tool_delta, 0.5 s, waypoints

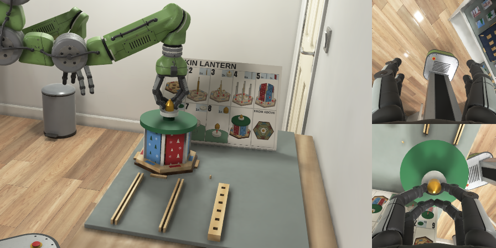R -21 453 1294, 0 100 0, -99 0 -14, 21, tips 18 -17 147, 18 19 146, -18 7 142, -18 -7 142. L -382 533 1652, 0 100 0, 65 0 -76, 126, tips 18 74 147, 18 -74 147, -18 -74 147, -18 74 147. Base. Camera 657, 3 37 93, 100 -7 0

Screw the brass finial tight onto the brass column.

R510484500500500626485t500512495i500483494m500497499r500503499 L500500500500500500500 B500500500
